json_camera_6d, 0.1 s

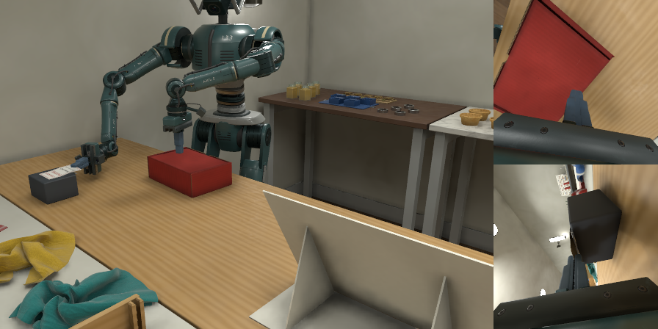R -595 8 1558, -27 31 -91, 0 95 32, 0. L -229 -51 1527, 1 95 32, -40 30 -87, 0. Base. Camera 586, -1 -95 -32
{"right": {"position": [-0.595, 0.008, 1.558], "rotation": [-0.964, -0.081, 0.253, 0.004, 0.947, 0.320], "gripper": 0.000}, "left": {"position": [-0.229, -0.051, 1.527], "rotation": [0.918, 0.114, -0.380, -0.397, 0.296, -0.869], "gripper": 0.000}, "base": [0.000, 0.000, 0.000]}

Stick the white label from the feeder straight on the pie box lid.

{"right": {"position": [-0.595, 0.008, 1.558], "rotation": [-0.964, -0.082, 0.253, 0.004, 0.947, 0.321], "gripper": 0.000}, "left": {"position": [-0.229, -0.051, 1.527], "rotation": [0.918, 0.114, -0.380, -0.397, 0.296, -0.869], "gripper": 0.000}, "base": [0.000, 0.000, 0.000]}
